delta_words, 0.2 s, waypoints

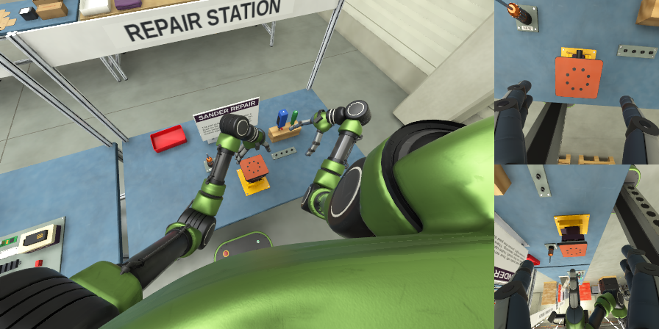R 235 652 454, -59 76 -26, 40 0 -92, 126, tips 0 -75 146, 12 74 147, -12 74 147. L 23 670 390, 0 100 0, 94 0 34, 126, tips 0 75 145, 12 -74 147, -12 -74 147. Base. Head -19 63. Camera 939, -1 89 45, 100 1 0

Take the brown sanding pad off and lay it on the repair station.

R left 6 up 2 near 3 tipaway 0t500500500 L left 5 up 1 near 3 tipaway 0 B500502501
